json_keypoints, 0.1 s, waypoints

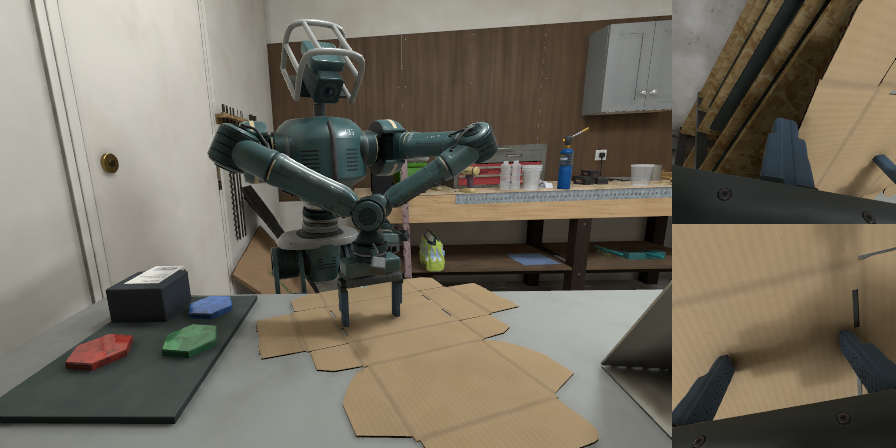R 498 -44 15, 0 0 -100, -1 -100 0, 100. L 328 67 4, 41 -14 -90, 91 3 41, 0. Base. Camera 1067 -289 331, -93 29 -20, 31 95 -4
{"right": {"points": [498.2, -44.2, 135.0, 498.5, 15.8, 15.1, 496.8, -104.0, 14.9]}, "left": {"points": [279.1, 84.3, 112.1, 337.0, 67.8, 7.8, 318.7, 67.2, -0.3]}, "base": [0.0, 0.0, 0.000]}

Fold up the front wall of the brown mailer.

{"right": {"points": [497.8, -46.4, 126.0, 497.0, 14.9, 6.7, 495.0, -105.0, 5.4]}, "left": {"points": [301.5, 83.5, 146.5, 359.8, 66.8, 42.4, 341.6, 66.1, 34.2]}}
